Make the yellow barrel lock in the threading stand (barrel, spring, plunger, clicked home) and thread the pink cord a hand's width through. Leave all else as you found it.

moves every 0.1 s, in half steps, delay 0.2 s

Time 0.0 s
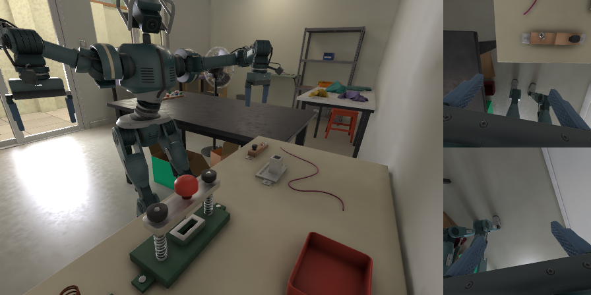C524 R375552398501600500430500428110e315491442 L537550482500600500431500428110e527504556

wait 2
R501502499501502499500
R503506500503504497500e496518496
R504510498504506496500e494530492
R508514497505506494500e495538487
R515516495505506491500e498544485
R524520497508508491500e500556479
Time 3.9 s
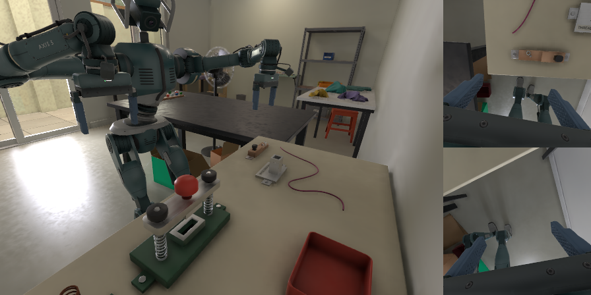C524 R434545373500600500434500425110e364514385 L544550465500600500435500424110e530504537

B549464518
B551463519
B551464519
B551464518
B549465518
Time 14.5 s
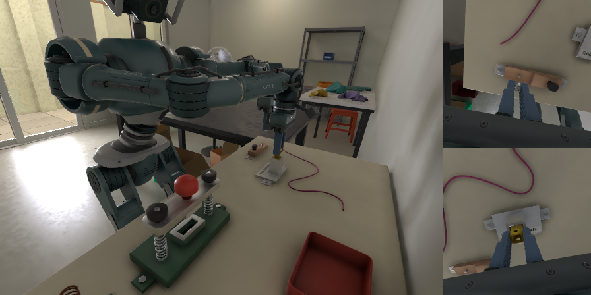C524 R545570403500600500449500414021e484521362 L545569457500600500448500415010e530514530

hold
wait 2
R501528501
R501518501
R501508501
R500500500500498500511
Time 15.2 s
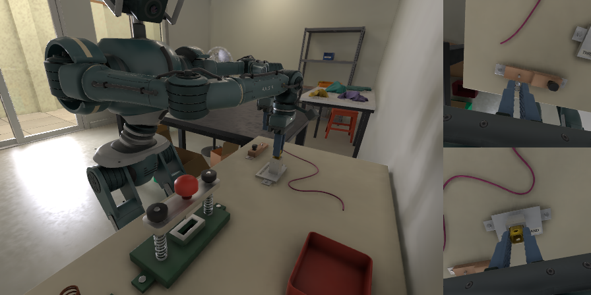C524 R546571403500600500449500414021e484522362 L545569457500600500448500415010e530515530

hold
R501498501500500500500
hold
hold
hold
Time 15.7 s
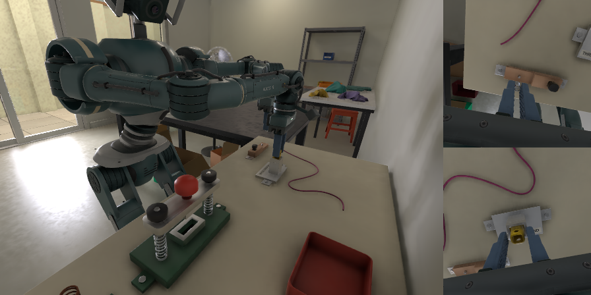C524 R546571404500600500449500414032e484521362 L546569457500600500448499415010e530515530

R499482499
R499464499
R495458490501494496500
R491468481504488493490 L500500497
R483486463506480487500e473494429 L501498482
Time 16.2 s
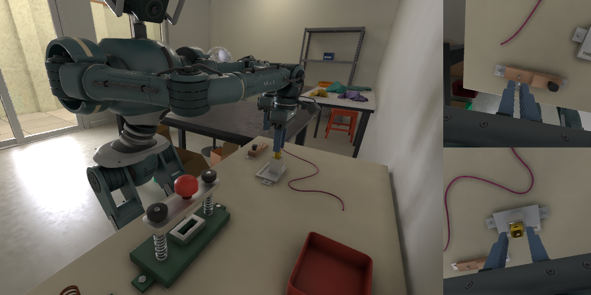C524 R545566403500600500450501414032e484520361 L546569457500600500448499415010e530515530

R478502453509474481500e459512411 L499496459
R474510449510470480500e452524410 L501494431
R472510450510470480500e445526415 L501492409
R472512450510470480500e440528421 L499492397
R475512453510470480500e437530429 L498490393
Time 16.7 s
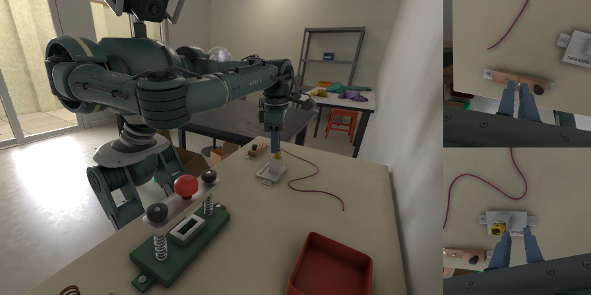C524 R539564391517598510474514405022e473522339 L546568443499600500448500415010e538513518

R477512454510470480500e436528436 L498490393
R475514453510470480500e434530442 L498492395
R472518450510472480500e431528448 L499490397
R472522453511474483500e431528457 L498490407
R478518464506480487500e446524470 L500494432
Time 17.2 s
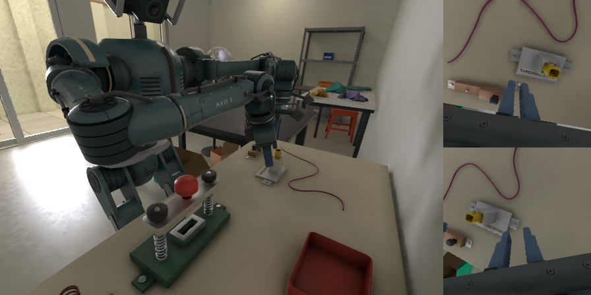C524 R533567379530592524502525403022e459528324 L546566417500600500448500415010e546511495

R488512478504488493500 L499496456499500499500
R494506492503494497500 L500498479
R497502497
hold
hold
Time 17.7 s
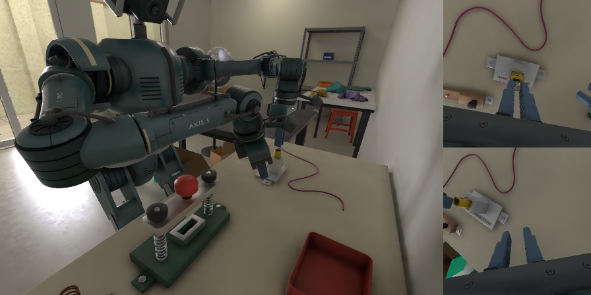C524 R529570373534588533517529406022e446533317 L545564404500600500448500415010e548509479

L500510503
L500516503
L501518501
L500516500
L500512500
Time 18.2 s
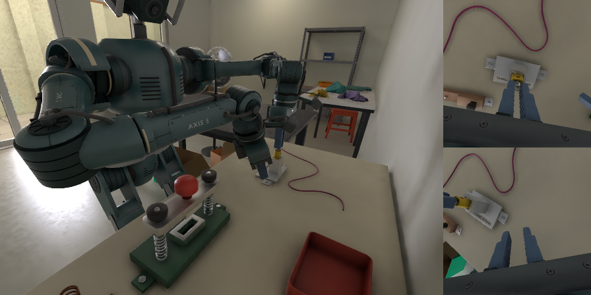C524 R529570372534588533517529406022e446533317 L545567404500600500448500415010e548510479

L500504500500500500510
L500500500500500500508
hold
hold
hold
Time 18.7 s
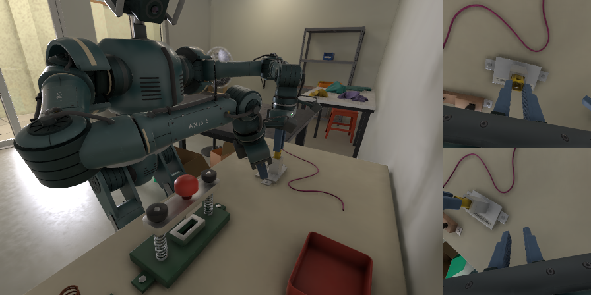C524 R529570372534588533517529406022e446533317 L546568404500600500448500415018e548511479

hold
L499486501
L498474509e499482507
L492478530e499484528
L483492555500500500518e497490551
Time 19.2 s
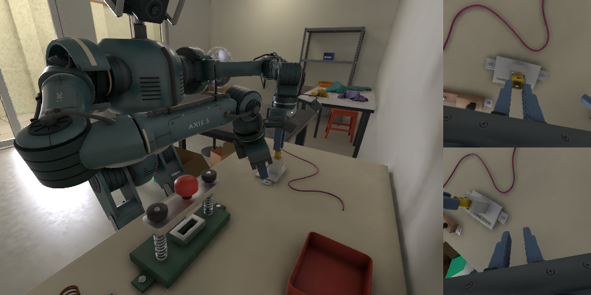C524 R529570372534588533517529406022e446533317 L545567404500600500448500415018e548511479

L475506575e495504571
L470514584e491512578
L469524588e485514581
L470534586503500500500e481512580
L473534578e479516570
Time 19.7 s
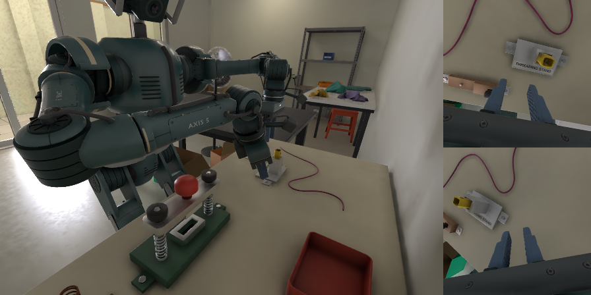C524 R529570372534588533517529406022e446533317 L539567421501600499448500415036e547510494

L478532566e479518559
L484526547
L489518530
L495508514
hold
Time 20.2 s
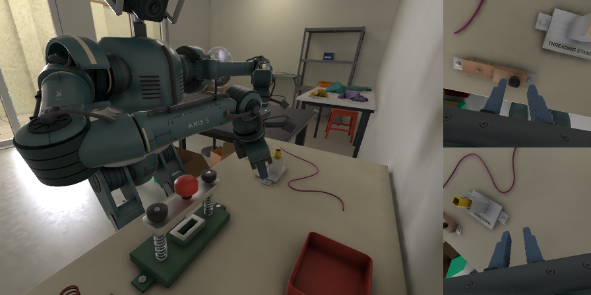C524 R529570373534588533517529406022e446533317 L533575439501600500448501415036e541514512

hold
hold
L501514499
L501528499499502501500
L501534499
L499528499
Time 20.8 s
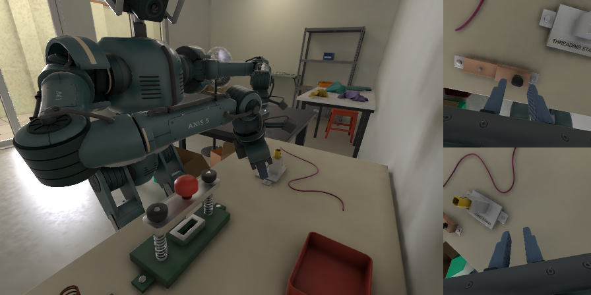C524 R529570372534588533517529406022e446533317 L533576440500600501448501415036e540515514

L499516499
hold
hold
L500500500500500500481
hold
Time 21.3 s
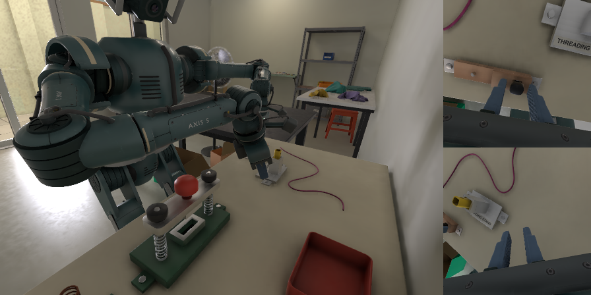C524 R529570372534588533517529406022e446533317 L533582440500600500447500415036e541517514

hold
hold
hold
hold
L500500500500500500494
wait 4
L500482500
L501464499
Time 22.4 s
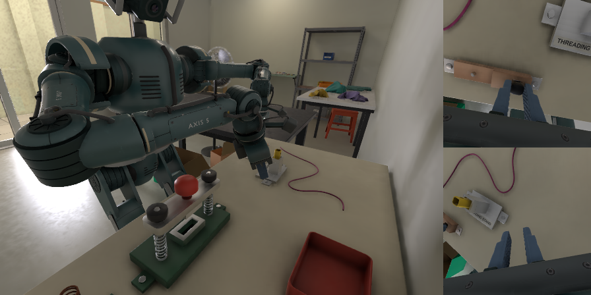C524 R529570372534588533517529406022e446533317 L533582440500600500447500415021e541517514

L504446493
L506436481
L516438453e518468454
L526448424
R501500499 L532462405
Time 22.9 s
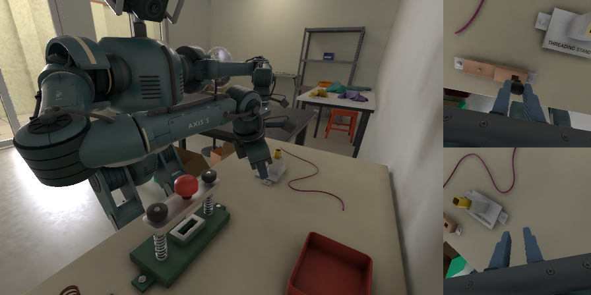C524 R529570372534588533517529406022e446533317 L534571438500600500447500415021e541513512

L534476401
L535488405
L533494411
L524496432
L516498455
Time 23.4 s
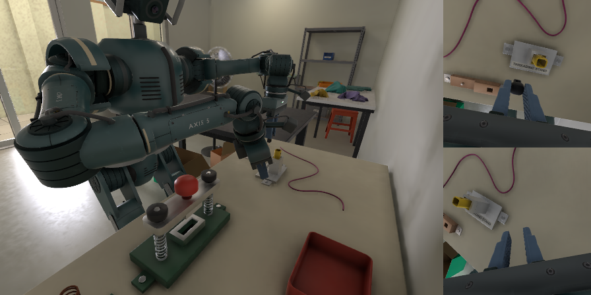C524 R529570372534588533517529406022e446533317 L543562412499600501447500415021e547508484

L510500480
hold
hold
L499500501500498500500
hold
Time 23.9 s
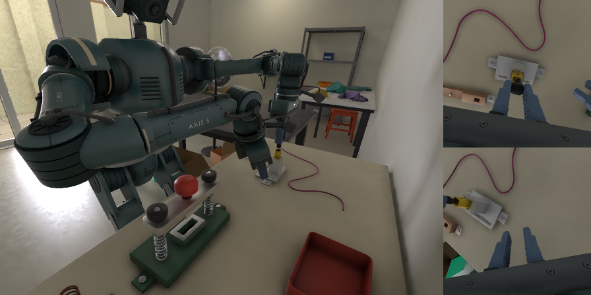C524 R529570372534588533517529406022e446533317 L546562404500600500447500415021e547508479

hold
L500510500
L500518500500502500500e500500500
L500522500
L500518500
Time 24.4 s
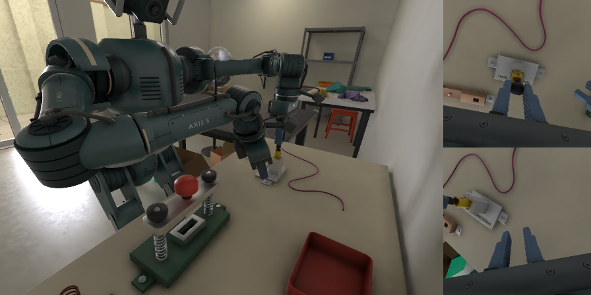C524 R529570372534588533517529406022e446533317 L546564404500600500448500415021e547509479

L500520500
L500516500500500500510
L500510500
hold
hold
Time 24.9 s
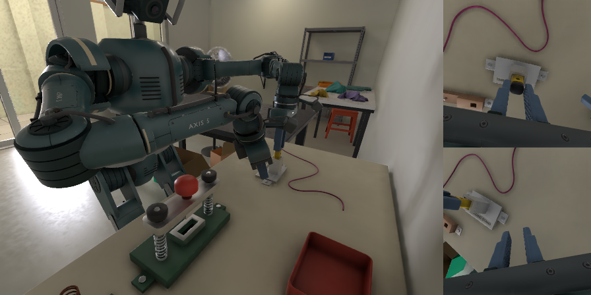C524 R529570372534588533517529406022e446533317 L546568404500600500447500415028e548510479

L500498500
L500492500
L500486500
L500484500
L500486500
L500492500
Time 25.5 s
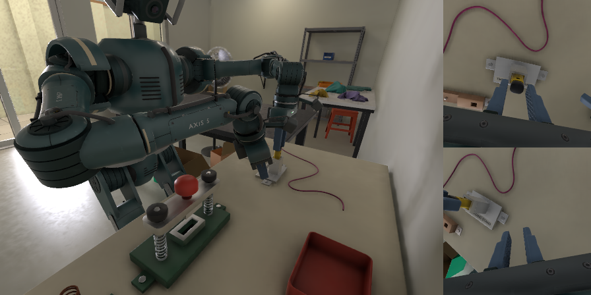C524 R529570372534588533517529406022e446533317 L546567404500600500447500415031e548510479

hold
hold
L500500500500500500478
hold
hold
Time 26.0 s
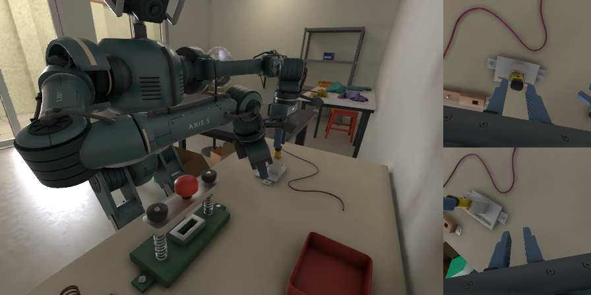C524 R529570372534588533517529406022e446533317 L546565404500600500447500415031e548509479

hold
hold
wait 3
L500508500
L500514500
L500518500
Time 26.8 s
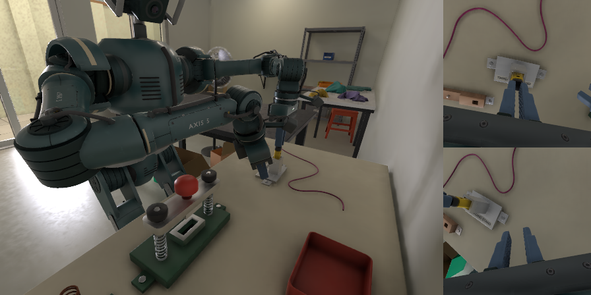C524 R529570372534588533517529406022e446533317 L546565404500600500447500415008e548509479

L500522500
L500530500
L500534500
L500534500
hold
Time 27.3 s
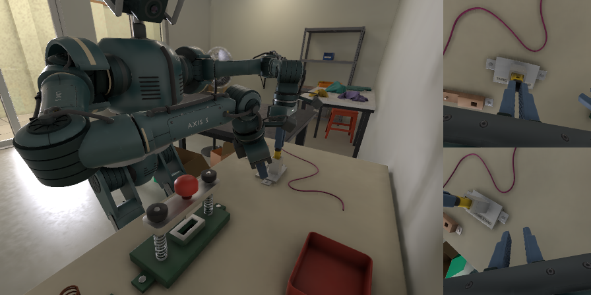C524 R529570373534588533517529406022e446533317 L546566404501600499447500415008e548510479

hold
L500518503
L502504504
L505490513500504503500
L513478528500510500514
L525480553500518500500
L536492573500526500500e495496571
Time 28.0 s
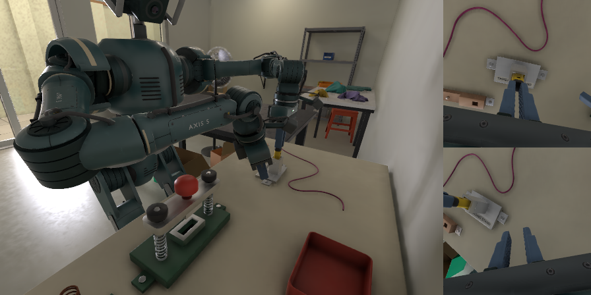C524 R529570372534588533517529406022e446533317 L546565406499600500445500416008e548509481

L542508584500530500500e490502585
L542520584500530500500e487510580
L539534582500528500500
L539546579500528500500
L536554573501526499500
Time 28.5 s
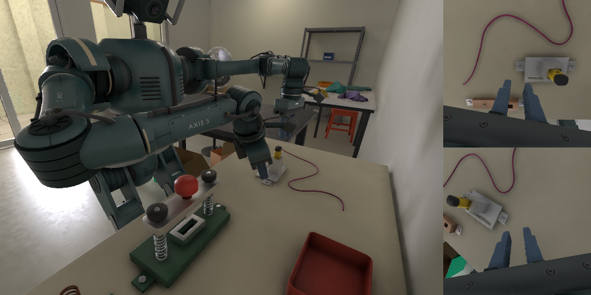C524 R529570372534588533517529406022e446533317 L556566426500600500427499432022e545511502

L534560569501526499500
L530558562500524500500
L527554554500520500500
L522540539501514499500
L513526525501508499500
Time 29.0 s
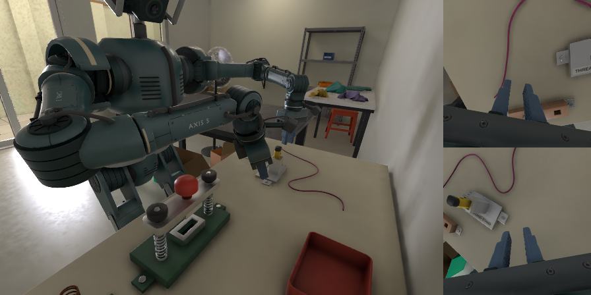C524 R529570372534588533517529406022e446533317 L564579443499600500414499450022e541517514

L506512511500504500500
hold
hold
hold
L497508500500498500500
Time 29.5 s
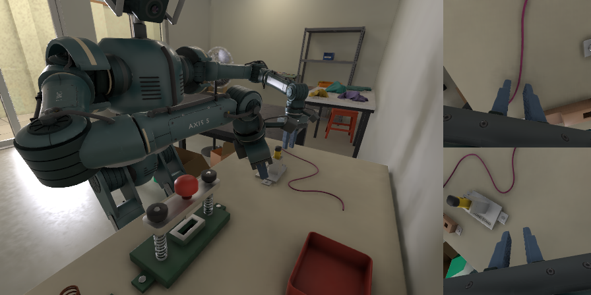C524 R529570372534588533517529406022e446533317 L568585449500600500410500456022e539519517

L494518500
L494522500500498500500
L497520500
L497516500
L499512501
L500506500
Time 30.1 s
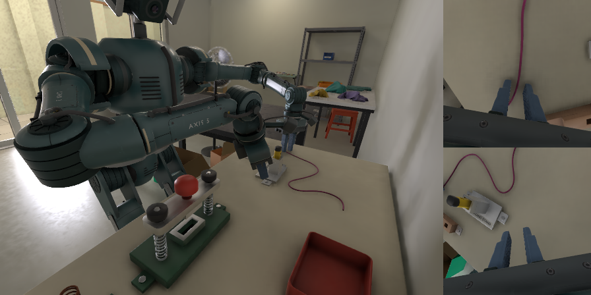C524 R529570372534588533517529406022e446533317 L567590449500600500411500455022e539520517

Le501494499
L500504500500500500478
hold
hold
hold
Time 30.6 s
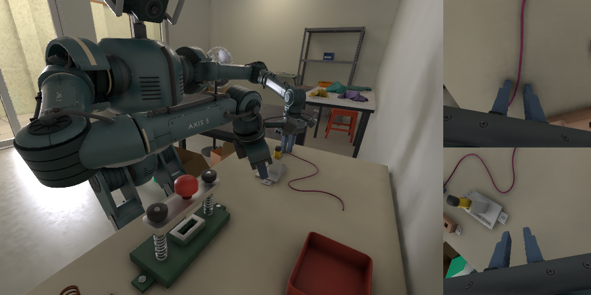C524 R529570372534588533517529406022e446533317 L566590449500600500411500455014e539520517

hold
hold
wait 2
L501486501
L501468499
L501450493500498500500
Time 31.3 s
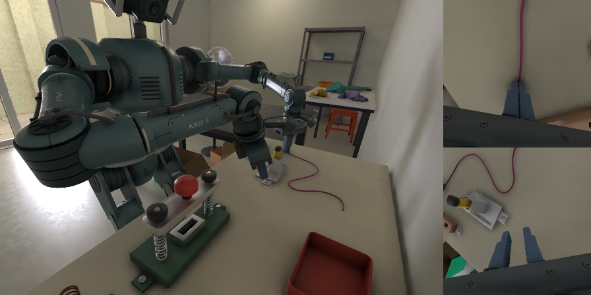C524 R529570372534588533517529406022e446533317 L566590449500600500411500455000e539519517

L501446482503494503500
L506456452507486507500
L508472423513478512500
L508480408516474515500
L510480403515474513500e530488375
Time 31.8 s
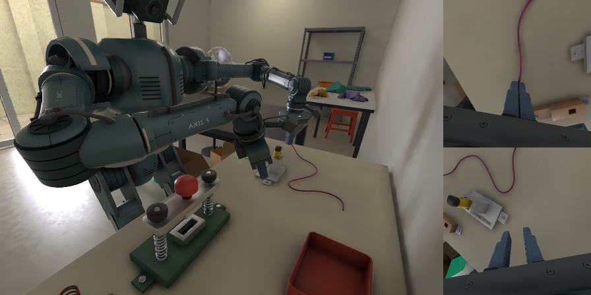C524 R529570373534588533517529406022e446533317 L567579444497600502413499450000e541517512

L505482402515474513500e519490369
L500484402516472515500e507494368
L491488403516472515500
L484488407515472513500
L472492412515474513500
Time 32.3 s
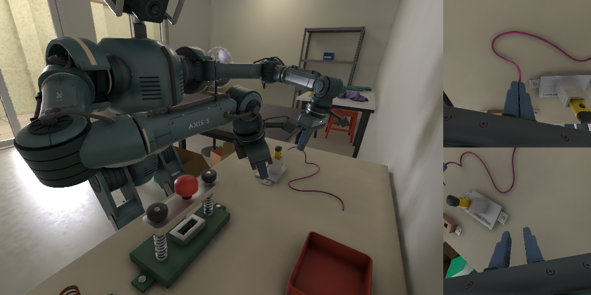C524 R529570372534588533517529406022e446533317 L569574416480597516431497428000e547515471

L465494420513476512500
L469498442509482508500
L478500464506490505500
L489500485503496503500
L497500494500498500500
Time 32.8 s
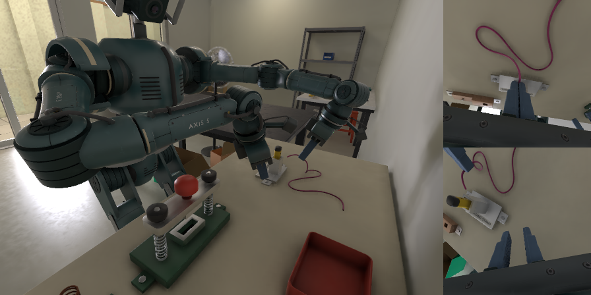C524 R529570372534588533517529406022e446533317 L561572396466592521447500415000e540517447

hold
hold
L500500500
hold
L497496503
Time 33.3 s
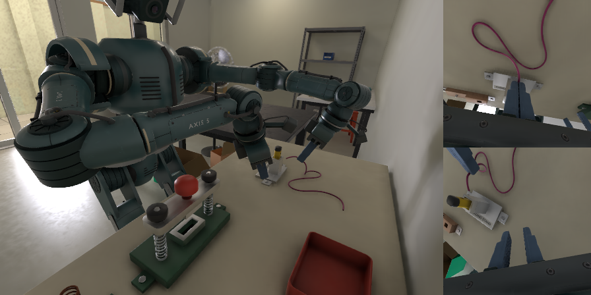C524 R529570372534588533517529406022e446533317 L561572395465591521448500415000e540518447

L496492507
L495488509
L493488507
L496492504
hold
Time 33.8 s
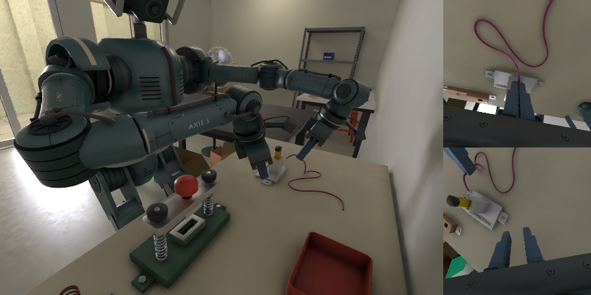C524 R529570372534588533517529406022e446533317 L560570396465591521448500415000e542516450

hold
hold
hold
L494498497
L490496493500502500500
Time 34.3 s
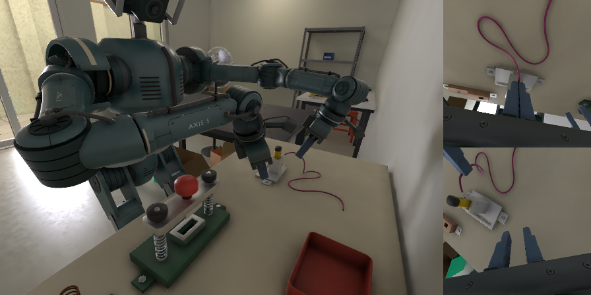C524 R529570372534588533517529406022e446533317 L559569396465591521448500415000e542516450

L493496493
hold
hold
hold
hold
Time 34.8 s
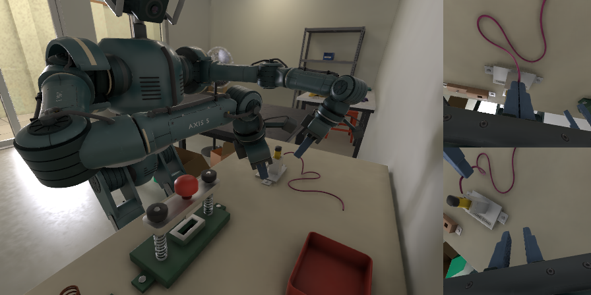C524 R529570372534588533517529406022e446533317 L558569395465591522447500415000e542516450

R503500511496506499514 L499502504
R505500524494512497500 L496506507
R508500542491518495500 L493504507e505496513
R511502553487524494500 L492502506e505492510
R513500563484528494500 L492500506
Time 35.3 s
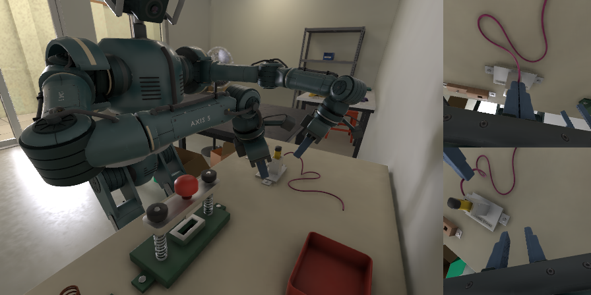C524 R530570376537589528511526404035e449533319 L557570396465591521447500415000e542516451

R513500566484530494500 L492502506
R515498567484530494500 L492504506
R513500566484530494500 L493510507
R513500566483530492500 L493512507501498501500
R512500565483530492500 L493510507
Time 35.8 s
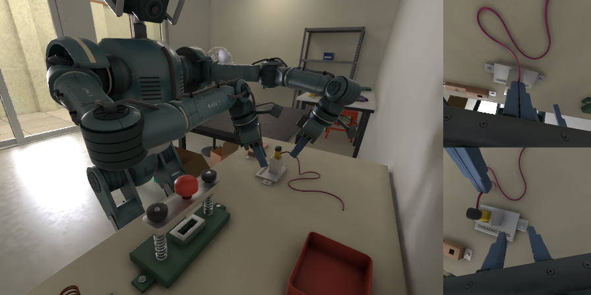C524 R533571393546589504487511402036e466531332 L555570398465591521447500415000e543516455

R510498555487526494500 L492510506
R510500542490522493500 L492510506
R514504521493514496500e523492540 L490506508499500499500
R517506508 L486502509497500497500
R518506498 L486500509
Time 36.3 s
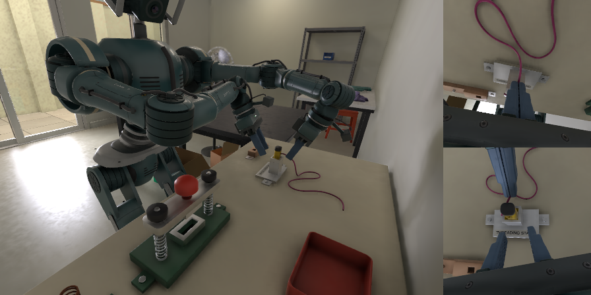C524 R536571406549585483465501406036e477530348 L553573399465591522448500415000e544517457

R517508494500500500500 L488500508499500499500
R511506494
hold
hold
hold
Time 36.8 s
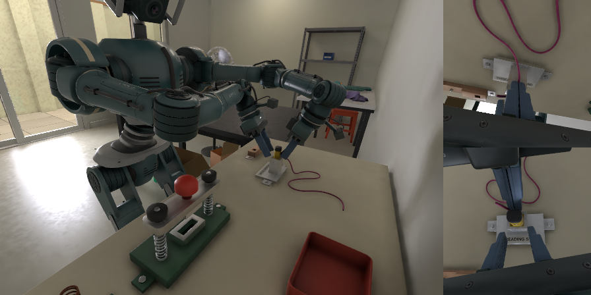C524 R540572406549585480463500407036e479529351 L550573401466592520448500415000e546517461

R485496502501500501500 L507500495501500501500
R472494504 L517500491504500504500
R473494489506494503500 L521498486503500506500
R482496470510484504500 L522498485503500506500
R486498450514476505500 L523498483505500507500
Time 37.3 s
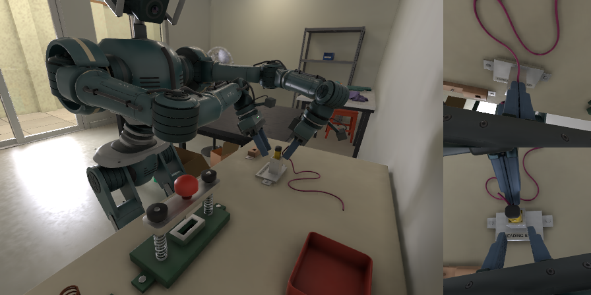C524 R537572407549585480463500407036e478529350 L552573400465591521448500415000e545517459

R489500438516470506500 L522500485505500507500
R488500433517468508500e432502420 L522500488503500506500
R487500434517468508500 L518498489502500504500
R487498431517468508500 L510498495503500503500
R487500431517468508500
